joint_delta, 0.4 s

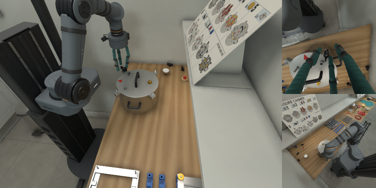R joints 25 -109 20 99 -19 71 24, 239 290 169, 0 1 -100, -64 77 1, 55. Torso joints 714. Base. Camera 626 -390 712, -26 65 -72, 94 34 -4

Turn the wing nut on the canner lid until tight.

R538440454574505475537502 B500500500
